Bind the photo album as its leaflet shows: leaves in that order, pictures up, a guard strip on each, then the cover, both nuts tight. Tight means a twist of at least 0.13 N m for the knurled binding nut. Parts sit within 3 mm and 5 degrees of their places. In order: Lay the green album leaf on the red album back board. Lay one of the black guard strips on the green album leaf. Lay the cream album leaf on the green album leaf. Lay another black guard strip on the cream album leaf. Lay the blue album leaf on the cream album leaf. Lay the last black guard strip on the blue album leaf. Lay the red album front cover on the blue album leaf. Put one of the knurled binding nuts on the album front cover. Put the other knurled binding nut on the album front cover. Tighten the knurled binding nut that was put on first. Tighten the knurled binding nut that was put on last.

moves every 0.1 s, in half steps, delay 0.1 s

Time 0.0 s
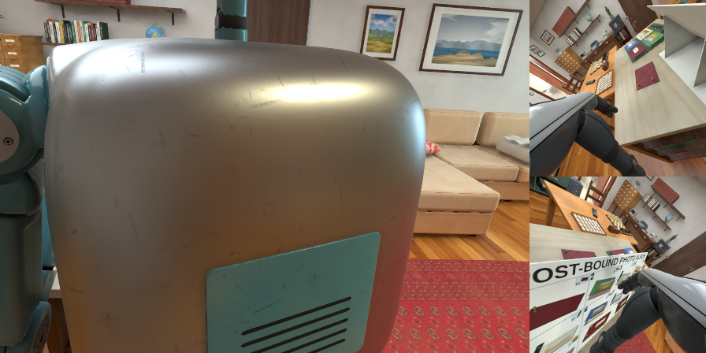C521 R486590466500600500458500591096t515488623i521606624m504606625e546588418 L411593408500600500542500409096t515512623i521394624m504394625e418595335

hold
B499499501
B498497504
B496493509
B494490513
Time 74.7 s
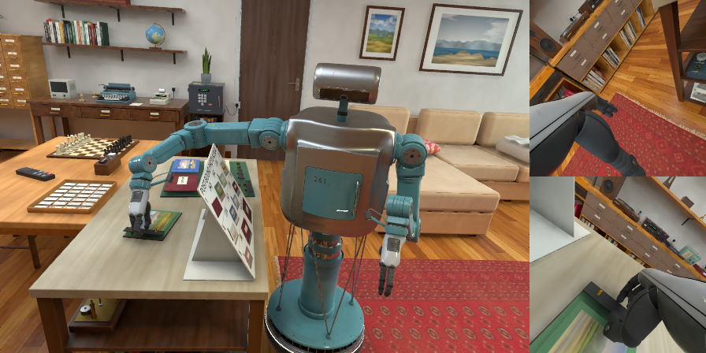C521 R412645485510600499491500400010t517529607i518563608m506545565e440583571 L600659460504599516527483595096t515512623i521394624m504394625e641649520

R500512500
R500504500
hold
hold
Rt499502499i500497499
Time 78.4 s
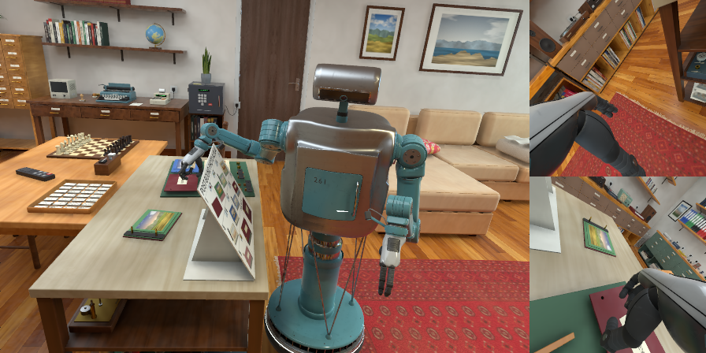C521 R432635583503600497424500436025t516519606i517574607m506543574e510613619 L600659460504599516527483595096t515512623i521394624m504394625e641650520

R523500606503524500500
R523500606501524501500
R523500606501524501500
R523500606501524501500e529504493
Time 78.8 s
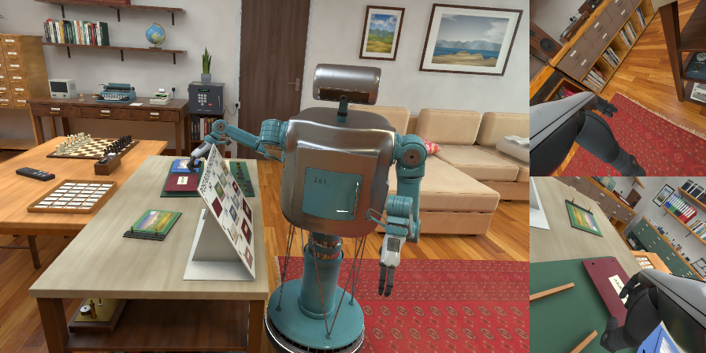C521 R438635608501600498412500452025t516519606i517574607m506543574e524610620 L600659460504599516527483595096t515512623i521394624m504394625e641650520

R523500606501524501500e516510491
R523500606503524500500e506512492
R523500606503524500500e499512493
R522500602503524500500e500500500
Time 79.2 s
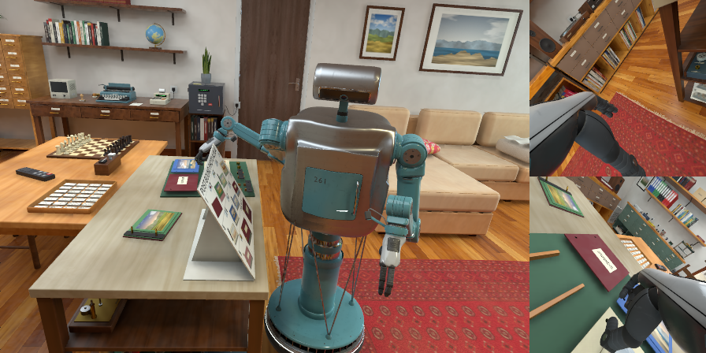C521 R443635631500600498405499468025t516519606i517574607m506543574e526613618 L600659460504599516527483595096t515512623i521394624m504394625e641649520

R521500600503524500500e501488507
R519500586503520500500
R513500561501514501500
R507498537501508501500
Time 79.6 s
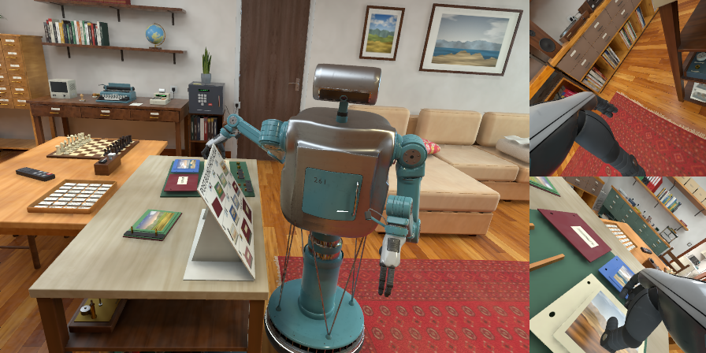C521 R446635647500600499402499481025t516519606i517574607m506543574e526611619 L600659460504599516527483595096t515512623i521394624m504394625e641650520

R504500516503504500500
R500500503
hold
hold
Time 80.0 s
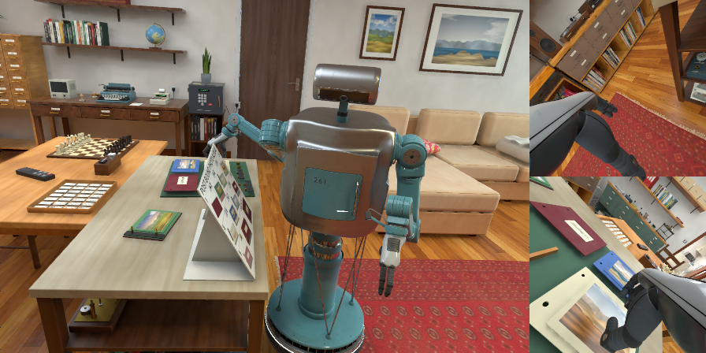C521 R447635651499600500401499483025t516519606i517574607m506543574e526609620 L599659460504599516527483595096t515512623i521394624m504394625e641650520

hold
Rt501496505i499507504m500501505
Rt501483513i500525507m498512524
Rt501466512i502543503m497546540
Rt499455498i505542496m498577528
Rt497462488m500573507
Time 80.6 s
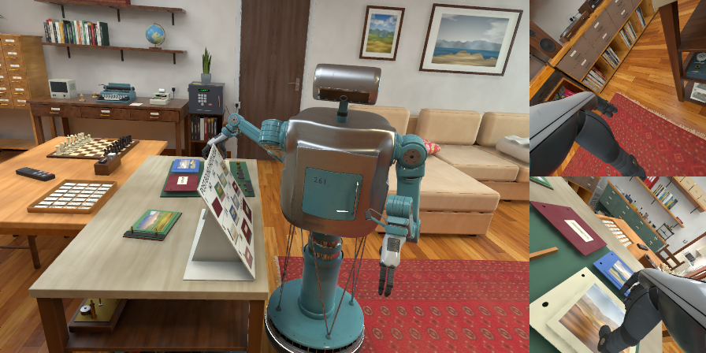C521 R447635650499600500401499483062t517502619i516600615m504557602e526609620 L599659460504599516527483595096t515512623i521394624m504394625e641650520

Ri503514494
Rt499493492
Rt500498497
R501502499t501502502i500498502m500497503
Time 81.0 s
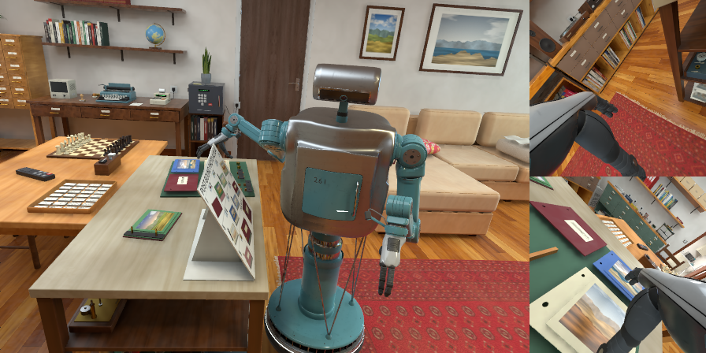C521 R447635650499600500401499483096t515464607i521629607m504629609e526609620 L600659460504599516527483595096t515512623i521394624m504394625e641650520

R506512497500502500500t500504505i500495505m500495505
R510526499500504500500m500495504e502526485
R511536498500504500500t500504503i500495504m500496503e495540477
R510538496i500498501m500499500e491542476
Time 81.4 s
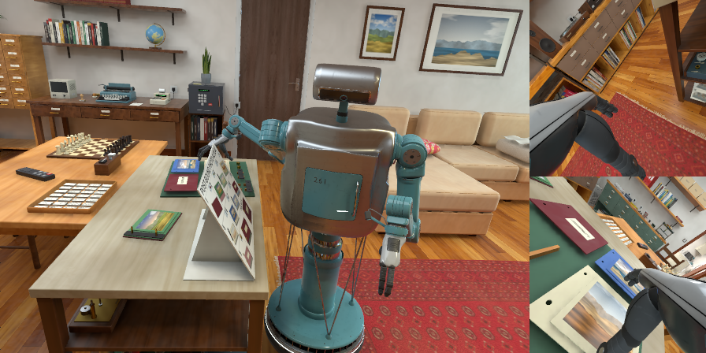C521 R448637650499600500401499485096t515468611i521626611m504625613e526612618 L600659460504599516527483595096t515512623i521394624m504394625e641649520

R506534497500502500500t500505502i500495502m500497501e491532481
R503528500t500499500i500499501m500499501e492524485
R500518500t500501500i500498501e495514491
Rt500508504i500494503m500497501
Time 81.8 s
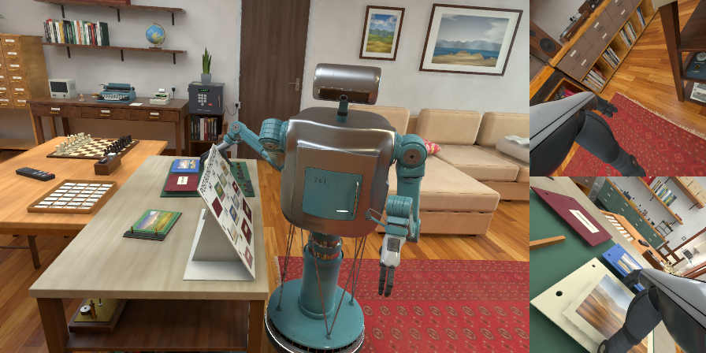C521 R449644650499600500401499486096t515471613i521621613m504623614e525619614 L600659460504599516527483595096t515512623i521394624m504394625e641649520

Rt500507504i500495503
Rt500501501i501500500m500499500
hold
Rt500499500i500498501m500500501
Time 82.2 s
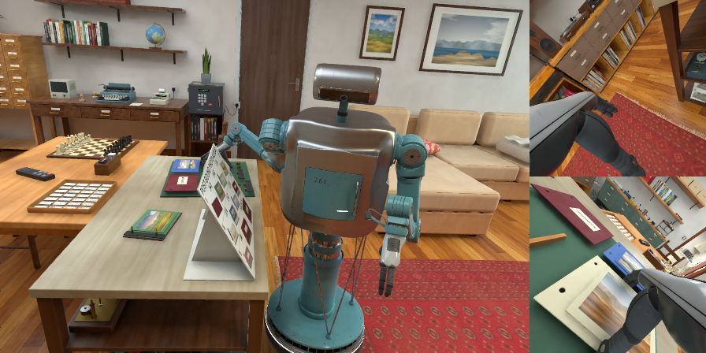C521 R449645650499600500401499486096t515473614i521620614m504620615e525620613 L600659460504599516527483595096t515512623i521394624m504394625e641649520

Rt501503502i500497502m500498501
Rt500505503i500496503m500497502
Rt500506503i500495503m500497502
R500498500t500507503i500494503m500497502
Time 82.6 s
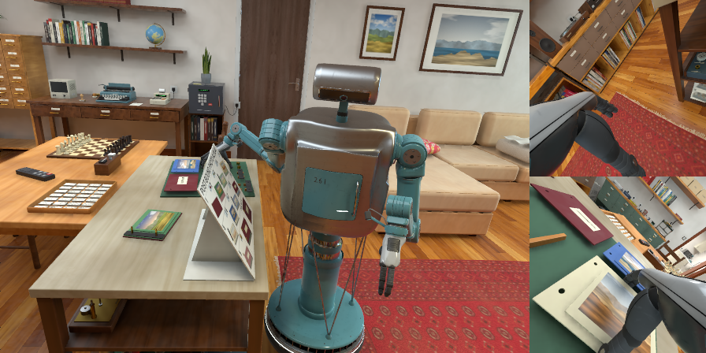C521 R449645650499600500401499486096t515474615i521619616m504619617e525620613 L600659460504599516527483595096t515512623i521394624m504394625e641649520

Rt500508503i500493503
R500498500m500497501
hold
R500492500i499493503
R500484500
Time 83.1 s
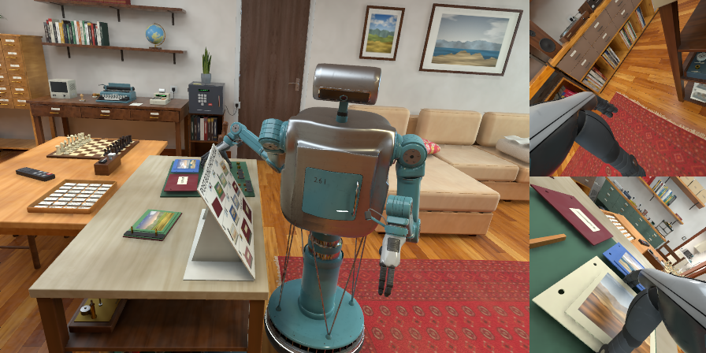C521 R449645650499600500401499486096t515477616i521618616m504617618e525620614 L599659460504599516527483595096t515512623i521394624m504394625e641649520

R500474500
R500466500
R500462500
R500468500
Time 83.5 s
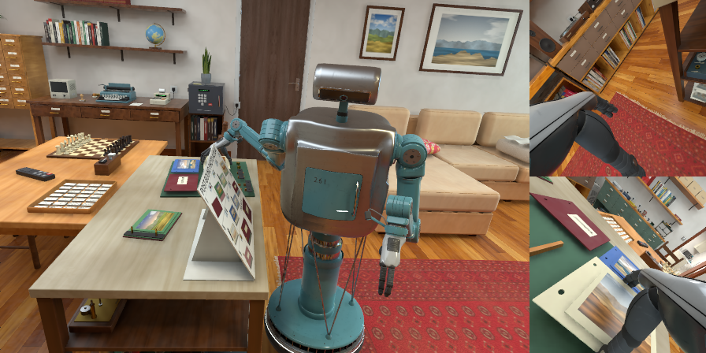C521 R449639650499600500401499486096t515477616i521618616m504617618e525617615 L599659460504599516527483595096t515512623i521394624m504394625e641649520

R500480500
R500490500
Rt500504502m500497501
hold
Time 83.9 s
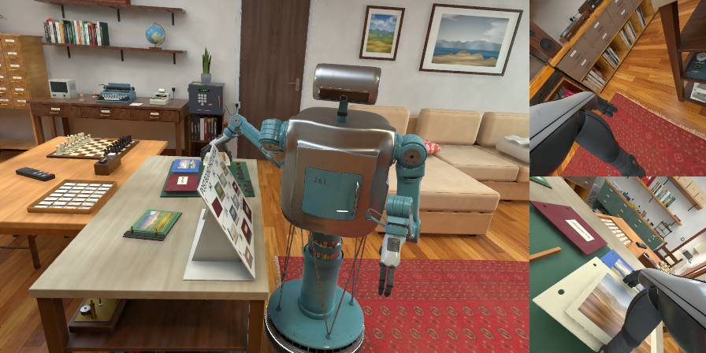C521 R449635650499600500401499486096t515477616i521618616m504617618e525615617 L599659460504599516527483595096t515512623i521394624m504394625e641649520

hold
R489496485i500494503m500498501
R477490466
R463482442
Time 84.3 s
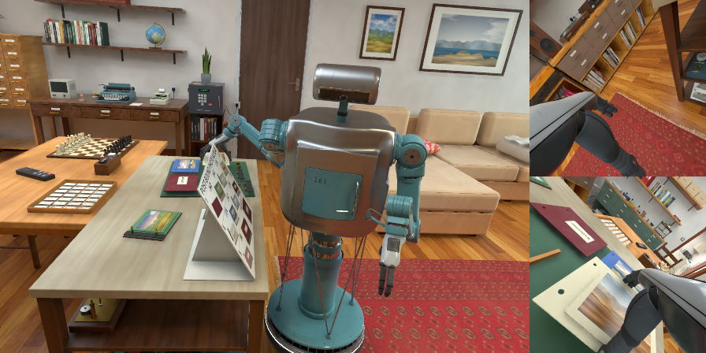C521 R448635648499600500401499486096t515477616i521618616m504617618e524615617 L600659460504599516527483595096t515512623i521394624m504394625e641649520

R453478424e473514495
R445474412
R441474408
R442474407
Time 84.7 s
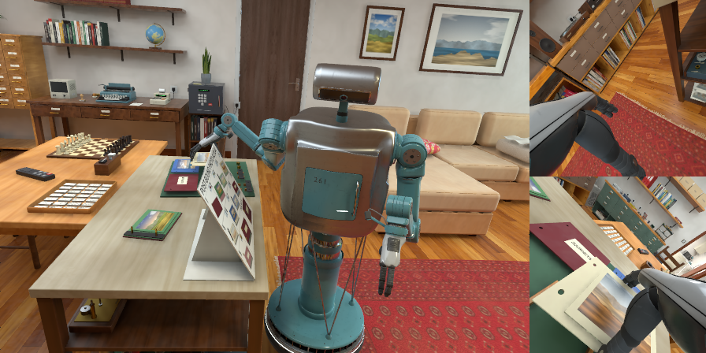C521 R438630631499600500401499486096t515477616i521618616m504617618e520618616 L599659460504599516527483595096t515512623i521394624m504394625e641649520

R444474405
R444476405499502501500e442504496
R444476405e431502493
R445478404
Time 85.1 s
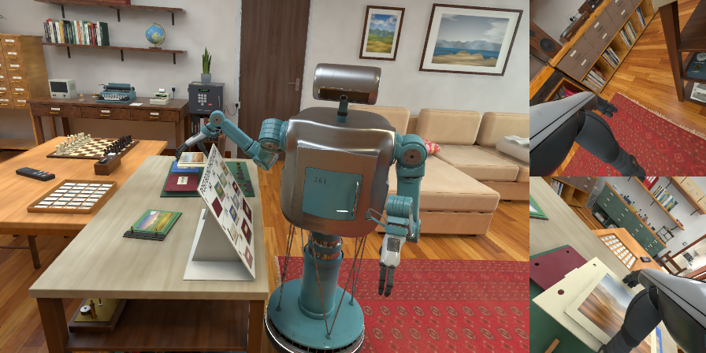C521 R426625611499600500401499487096t515477616i521618616m504617618e509618616 L600659460504599516527483595096t515512623i521394624m504394625e641649520

R448480404500500500500
R449480403500502500500
R451482399
R452484397499502501500
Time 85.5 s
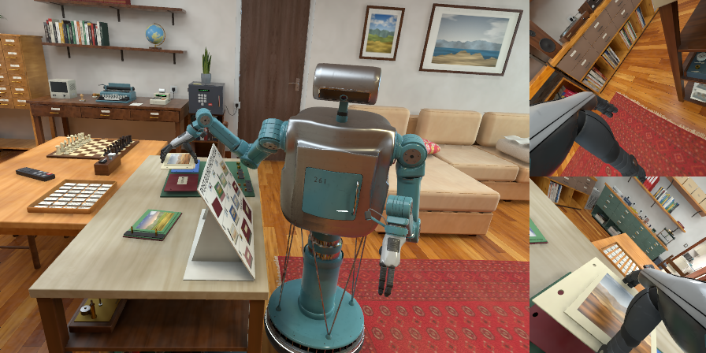C521 R413620588499600500401499489096t515477616i521618616m504617618e490616613 L599659460504599516527483595096t515512623i521394624m504394625e641649520

R455486397499502501500
R458488398500504500500
R461490395500504500500
R465496394500504500500
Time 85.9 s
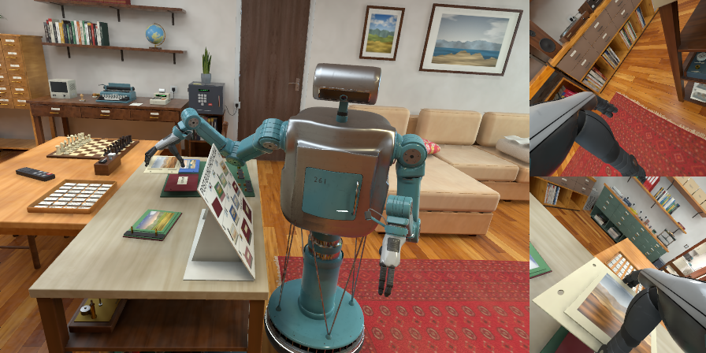C521 R405618569499600500400499491096t515477616i521618616m504617618e478613609 L599659460504599516527483595096t515512623i521394624m504394625e641649520

R470500392499504501500t499504501m500497501
R477506391499506501500
R487512390499508501500
R499522392499508501500
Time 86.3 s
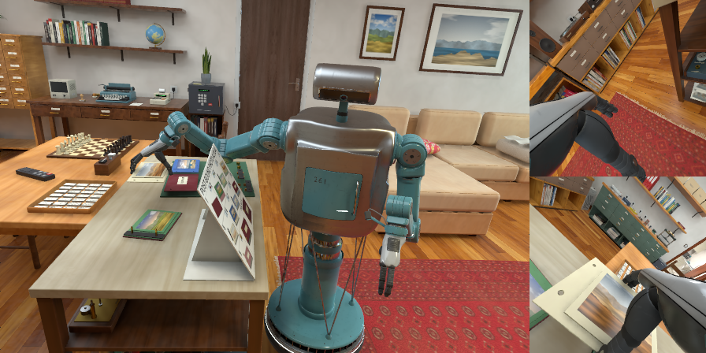C521 R400618546499600500400499495096t515478616i521618616m504617618e463608600 L599659460504599516527483595096t515512623i521394624m504394625e641649520

R510532396499508501500e454470458
R524542402500510500500
R539552413500512500500
R553556427499512501500
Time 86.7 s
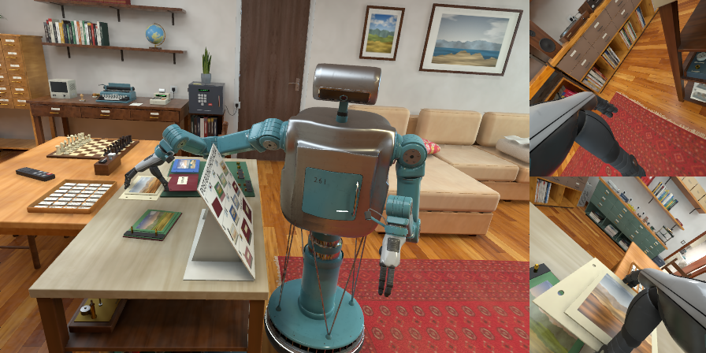C521 R403626524499600501400499502096t515478616i521618616m504617618e453602590 L599659460505599516527483595096t515512623i521394624m504394625e641649520

R556558443499510501500
R547546460497508500500
R532532476499506499500
R516516488
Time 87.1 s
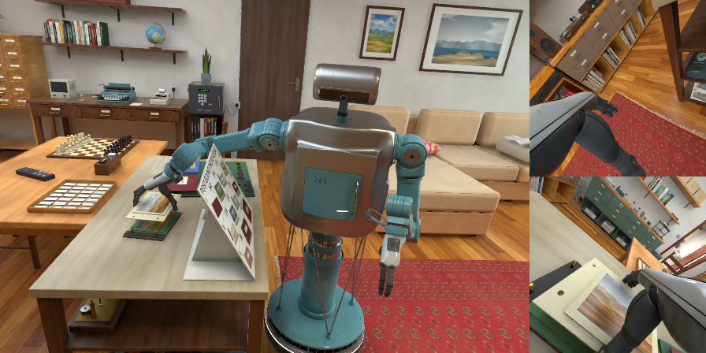C521 R414637514498600500400498510096t515478616i521618616m504617618e448600584 L599659460504599516527483595096t515512623i521394624m504394625e641649520

R506506495
hold
hold
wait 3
R502500490t499502501i500493503e491484490
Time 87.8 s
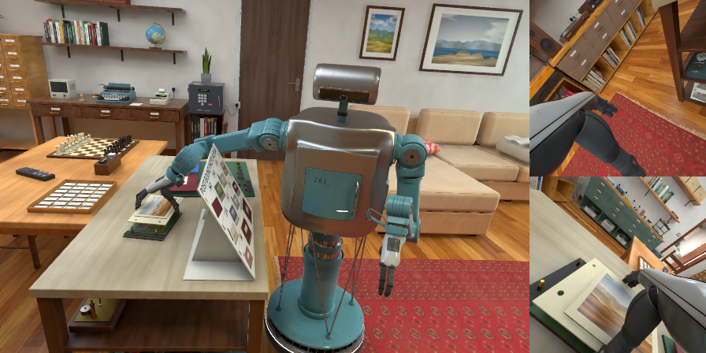C521 R415638512499600500401499510096t515478616i521618616m504617618e447599583 L599659460504599516527483595096t515512623i521394624m504394625e641649520

R504500478
R503500470501500501500
R501500469
R498504477
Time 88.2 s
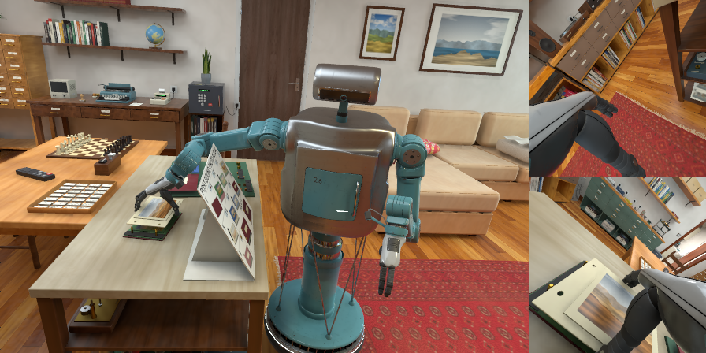C521 R415639509498600500401498510096t515477616i521618616m504617618e445595579 L600659460504599516527483595096t515512623i521394624m504394625e641650520

R495506488499500501500
hold
R499502499
hold
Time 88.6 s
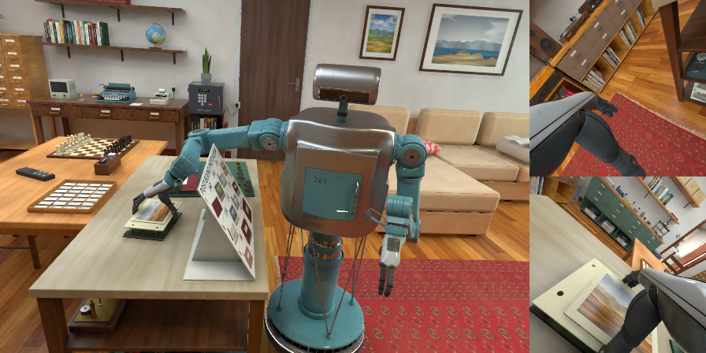C521 R415640506498600500401498510096t515477616i521618616m504617618e443592576 L599659460504599516527483595096t515512623i521394624m504394625e641650520

hold
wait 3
R497500500t501502501m500496501
R496502498500502500500
R494504497
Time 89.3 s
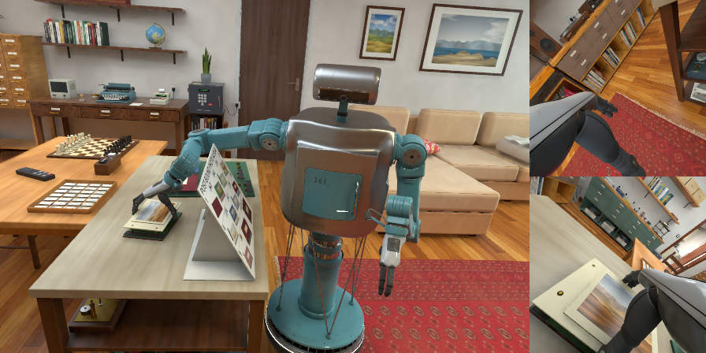C521 R414640505498600500401498510096t515477616i521618617m504617619e443592576 L599659460504599516527483595096t515512623i521394624m504394625e641650520

R496504498
R496504498
hold
R500502500t498502501m500497501
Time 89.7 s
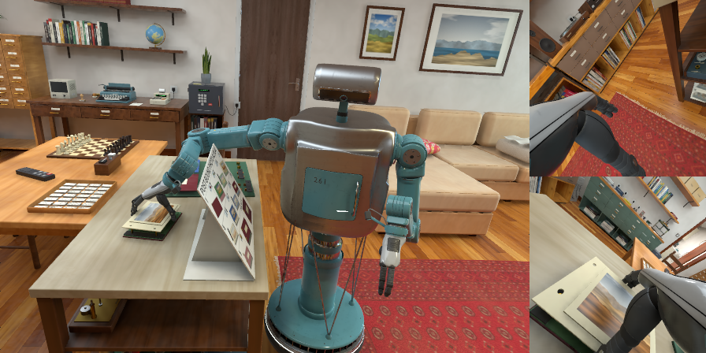C521 R413641505498600500401498511096t516477617i521618617m504616619e442591576 L599659460504599516527483595096t515512623i521394624m504394625e641650520

R503504503
R503504500
R501502499
R500502497
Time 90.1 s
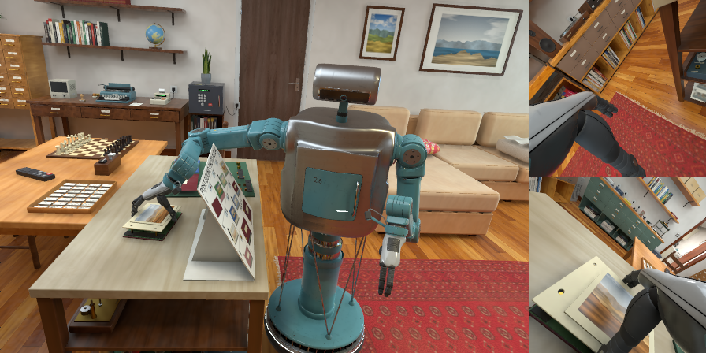C521 R414641505497600500401498511096t515477617i521618617m504616619e442591576 L599659460504599516527483595096t515512623i521394624m504394625e641650520

hold
R499502499
hold
R500500497
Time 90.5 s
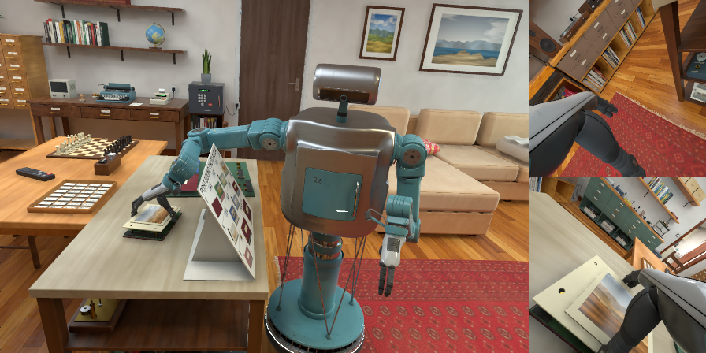C521 R414642505498600500401498511096t515477617i521618617m504616619e442591575 L600659460504599516527483595096t515512623i521394624m504394625e641650520

hold
hold
hold
R499490501
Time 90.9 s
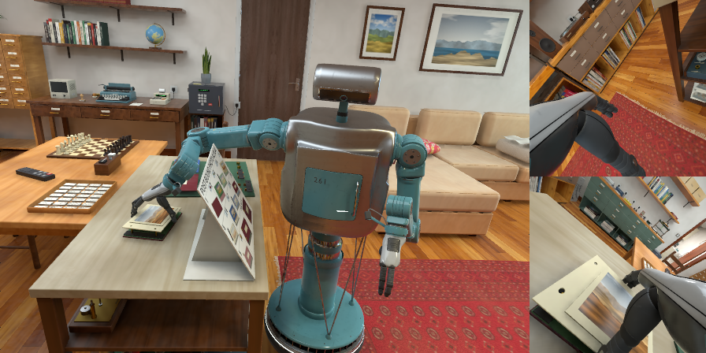C521 R414642504497600500401498511096t515477617i521618617m504616619e442590575 L599659460504599516527483595096t515512623i521394624m504394625e641650520

R501480504501500499500
R503480519504500499500t501503501i499494503
R504488531507500499500
R504496534509500498500
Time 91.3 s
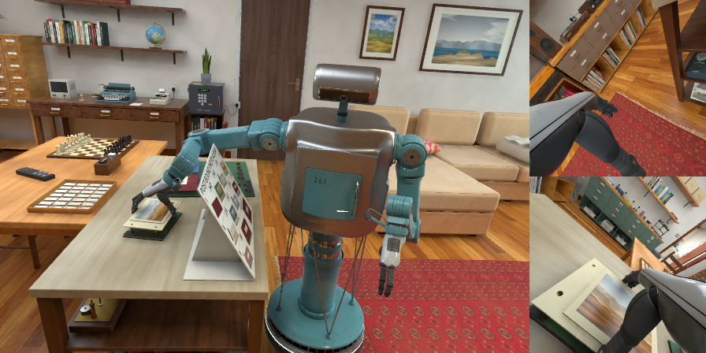C521 R414639507498600502401498511096t515477617i521618617m504616619e443592576 L600659460504599516527483595096t515512623i521394624m504394625e641650520

R503498527507500499500
hold
R501500504
hold
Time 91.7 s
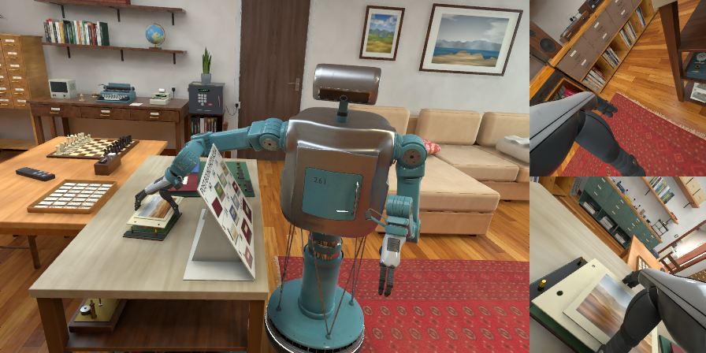C521 R415638512499600506401498511096t516477617i521618617m504616619e445595580 L599659460504599516527483595096t515512623i521394624m504394625e641650520

hold
Rt498502501
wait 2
R502498485496498501500
R506498471493498501500
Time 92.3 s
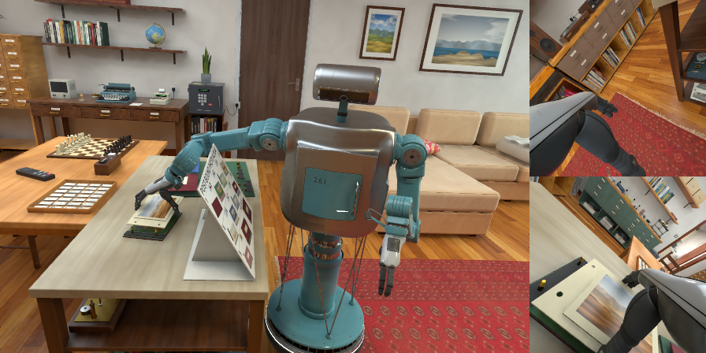C521 R415638512499600506401498511096t515477617i521617617m504616619e445595580 L599659460504599516527483595096t515512623i521394624m504394625e641650520

R503502470493498501500
R498506480494498500500
R496504490
R499502496
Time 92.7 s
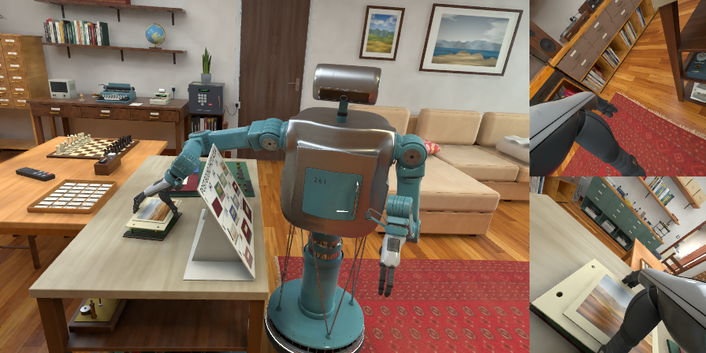C521 R415639506498600501400498510096t515477617i521617617m504616619e443593577 L599659460504599516527483595096t515512623i521394624m504394625e641650520

R499500499499500501500
R500500500
hold
hold
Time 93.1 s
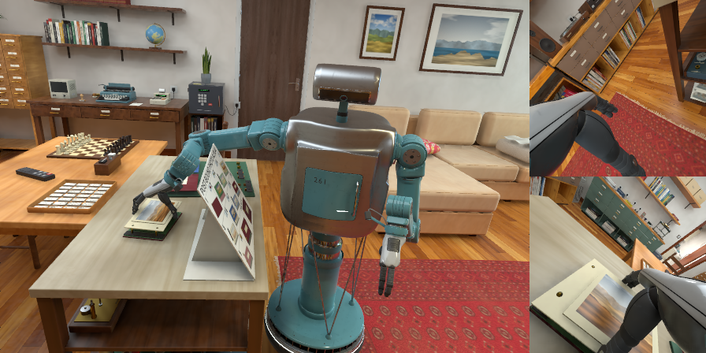C521 R415639506498600500400498509096t515477617i521617617m504616619e443593577 L599659460504599516527483595096t515512623i521394624m504394625e641650520

hold
R499500499500502500500
R497500497e495484494
R496502496e496488496
R496504498e499496499
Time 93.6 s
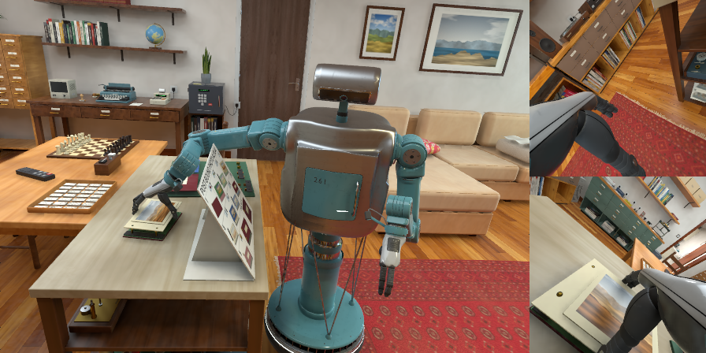C521 R414639505498600500401498510096t515477617i521617617m504616619e443591576 L599659460504599516527483595096t515512623i521394624m504394625e641649520

R497504500
R497504500
R500504500
R501504501
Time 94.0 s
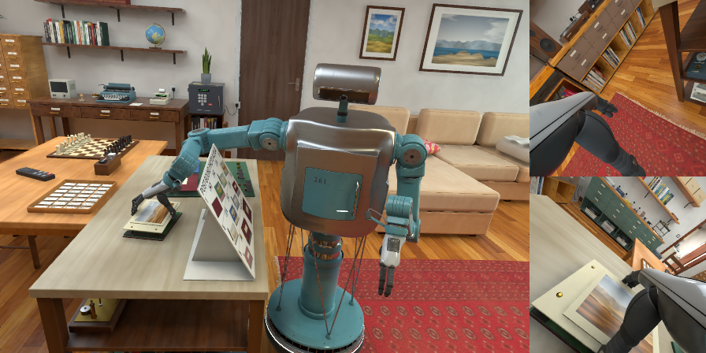C521 R414640505498600500401498510096t515477617i521617617m504616619e443591576 L599659460504599516527483595096t515512623i521394624m504394625e641649520

R503502500
R501502499
R500502497
R500502497
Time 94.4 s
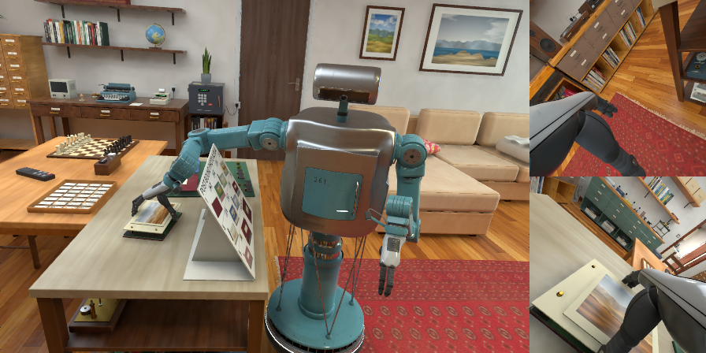C521 R414641505498600500401498510096t515477617i521617617m504616619e443591576 L599659460504599516527483595096t515512623i521394624m504394625e641649520

hold
R499500499
R499500499
Rt501503501i500494502
hold
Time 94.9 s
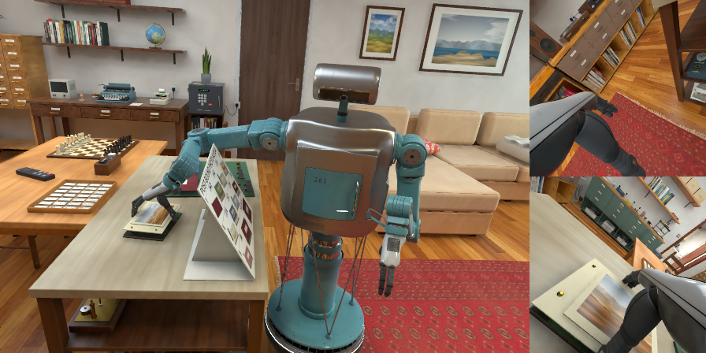C521 R414641505498600500401498510096t515477617i521617617m504616619e442591576 L599659460504599516527483595096t515512623i521394624m504394625e641649520

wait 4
R501500501
R501504501
R500506500
R500506500
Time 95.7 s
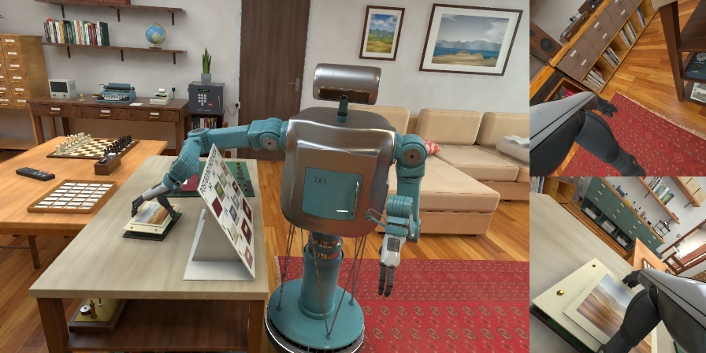C521 R414642505498600500401498510096t516477617i521617617m504616619e442591576 L599659460504599516527483595096t515512623i521394624m504394625e641649520

R500508500
R500514500
R500518500t498502501i501494503
R500512500
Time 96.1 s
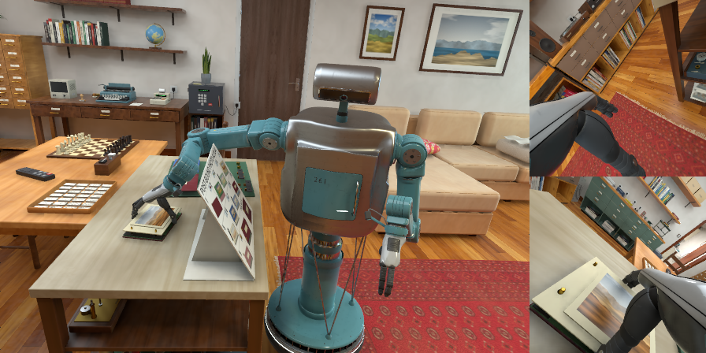C521 R414644505498600500401498510096t516477617i521617617m504616619e442591576 L599659460504599516527483595096t515512623i521394624m504394625e641649520

hold
hold
hold
R501498501
hold
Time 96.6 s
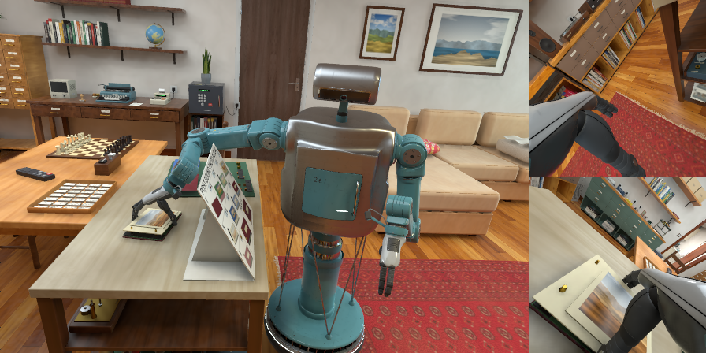C521 R414645505498600500401498510096t515476617i522618617m504616619e442591575 L599659460504599516527483595096t515512623i521394624m504394625e641649520

R500500503
R501502501
hold
R500502500
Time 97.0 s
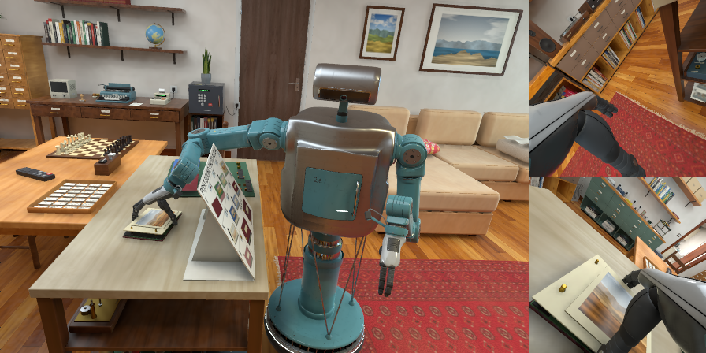C521 R414645505498600500401498510096t515476617i522618617m504616619e443592576 L599659460504599516527483595096t515512623i521394624m504394625e641649520

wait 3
R497500500
R497500500503500500500
R499500499507500499500t500503501i499494503
R501500499510500499500
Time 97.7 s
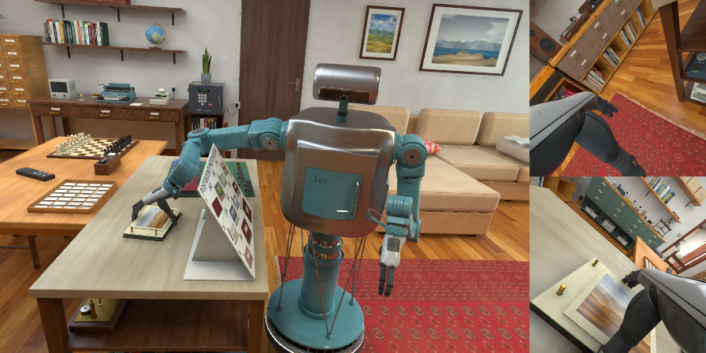C521 R414646505498600501401498510096t515476617i522617617m504616619e442591575 L600659460504599516527483595096t515512623i521394624m504394625e641649520

R501498499511500501500
R500500497513500499500e482432465
R499498499513500499500
hold
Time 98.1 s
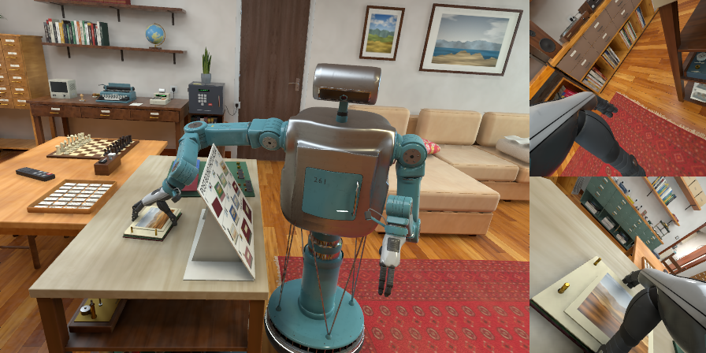C521 R414646505498600509401498510096t515477617i521618617m504616619e439582570 L599659460504599516527483595096t515512623i521394624m504394625e641649520

hold
R500500500501500499500
R500500500
hold
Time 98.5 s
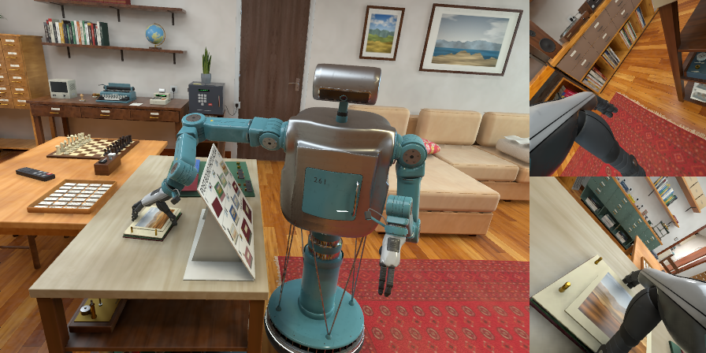C521 R414645505499599512401498510096t516477617i521618617m504616619e438575567 L599659460504599516527483595096t515512623i521394624m504394625e641650520

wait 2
Rt498501500i500497501m500498500
Rt499500500i500500501m500500499
Rt499499499i500501499m500501499
Rt499498499i500501499m500501499
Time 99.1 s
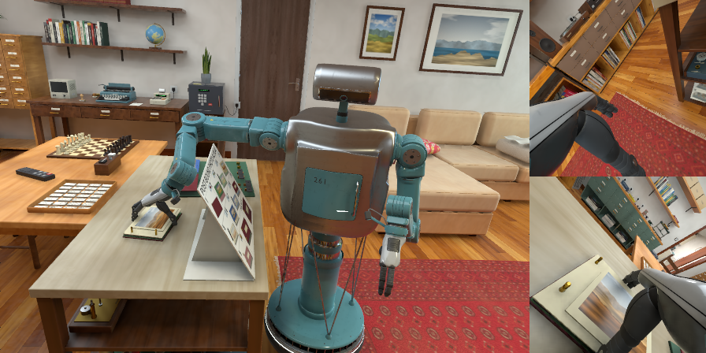C521 R414646505499599513401498510096t515477617i521619617m504617618e438575566 L599659460504599516527483595096t515512623i521394624m504394625e641650520

Rt500497498i500501498m500502499
Rt500497498i500503498m500503498
Rt501494496i500506495m500507495
Ri500505496
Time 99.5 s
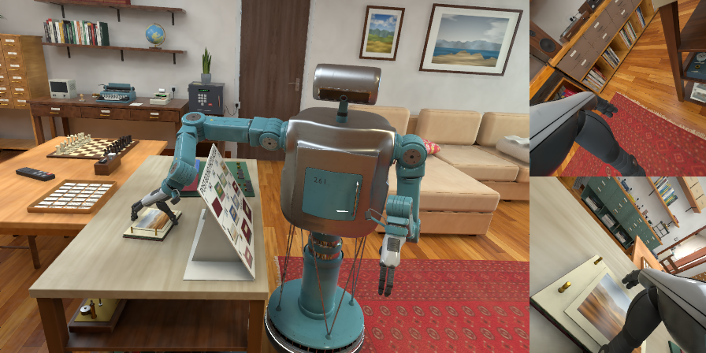C521 R414645505499599513401498510096t515473614i521622614m504620616e438575566 L599659460504599516527483595096t515512623i521394624m504394625e641650520

Rm500504497
Rt500499499
R500494500t500499499
R500484500
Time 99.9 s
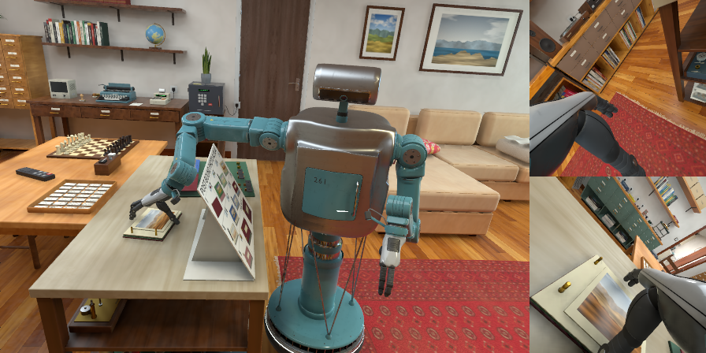C521 R414645505499599513401498510096t515468611i521626611m504625612e438575567 L600659460504599516527483595096t515512623i521394624m504394625e641650520

R500474500
R500462500
R500460500
R500468500
